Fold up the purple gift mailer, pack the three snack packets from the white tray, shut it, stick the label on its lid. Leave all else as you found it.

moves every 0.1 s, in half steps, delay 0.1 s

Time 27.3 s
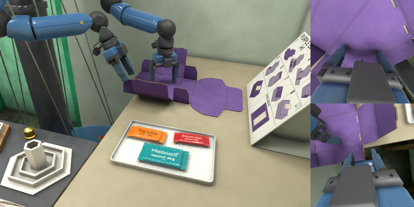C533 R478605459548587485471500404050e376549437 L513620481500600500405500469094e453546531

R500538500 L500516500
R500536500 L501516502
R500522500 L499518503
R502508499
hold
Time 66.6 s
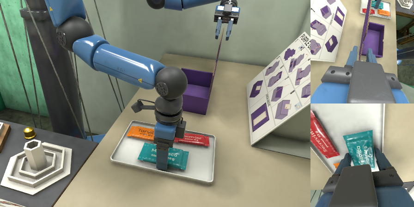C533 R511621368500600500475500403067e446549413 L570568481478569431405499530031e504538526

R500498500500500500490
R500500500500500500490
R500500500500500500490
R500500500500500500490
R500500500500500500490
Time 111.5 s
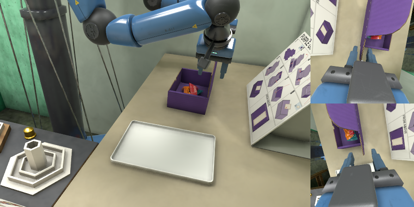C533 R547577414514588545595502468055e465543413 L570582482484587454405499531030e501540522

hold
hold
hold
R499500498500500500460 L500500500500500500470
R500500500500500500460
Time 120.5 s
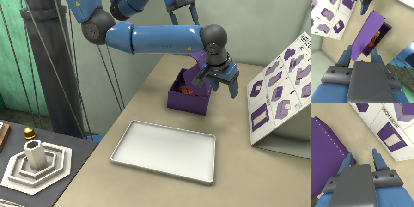C533 R564597424538586534573495432060e464544419 L534557460538591482408538496061e467551518

R521532575498442507500 L549518463525542506500
R514522554497458505500 L535514474518530504500
R505508522499482503500 L513504489509512501500
hold
hold
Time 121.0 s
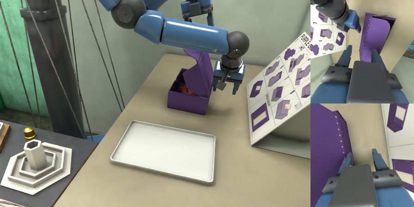C533 R569605440515588545595500469060e483533421 L544561452529595491410530531061e479546506

hold
L500500500
hold
R502502499 L504504501
hold
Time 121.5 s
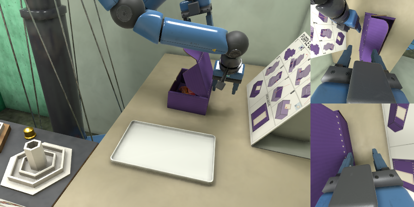C533 R569604440515588545595500468060e482533421 L543561452529595490410531530061e478546507

hold
R498500501
R496510499 L499506496
R491518499 L496516495
R493514498 L482526502
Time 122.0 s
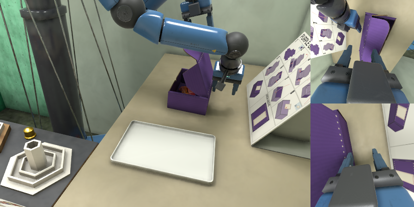C533 R568605440515588545595500468060e483533420 L544562452530595490410531530061e478546507

R496506499 L463534510
R496502501 L456538514501500502500
R494502502 L459542516
R497502503 L464546512
R499502503 L468550511
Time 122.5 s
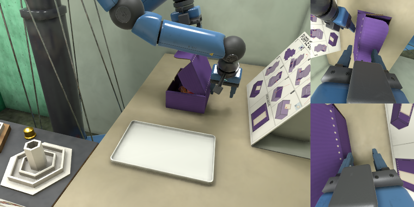C533 R567608439515588545595500468060e482534420 L535571454529595491410530530060e470550513

R500502500 L478548509501500502500
L485542507501500504500
L487542504
L492534503501500502500
L498534501499500498500
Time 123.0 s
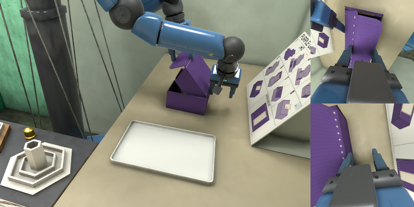C533 R567608440515588545595500468060e481534421 L529583456527596491409528530061e464551520

R498500501 L506534498499500496500
L517530494498500494500
L527526491498500494500
L529524492500500500500
L525524494501500504500
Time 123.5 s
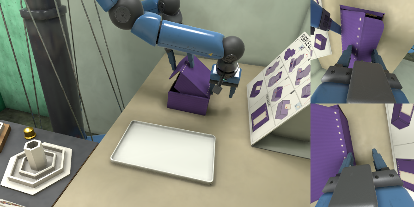C533 R567608440516588545595499468059e481534421 L532592455530595490410531530061e464551520

L515526495501500504500
L508528497
L500532500500500500500
L494532502501500502500
L494522502
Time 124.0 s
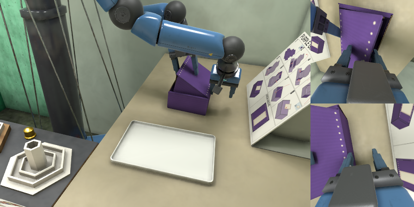C533 R567608440516588545595499468059e481534421 L535598454528596490409529530062e466551519

L500512500
hold
hold
L487508504502500506518
L473510509
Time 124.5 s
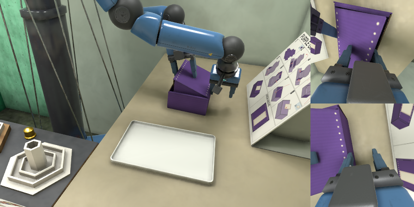C533 R567608440516588545595499468059e481534421 L534600455527596491409529530062e465551519

L476508510
L485506507
L489506504
L491506503501500504500
L492518503502500506500
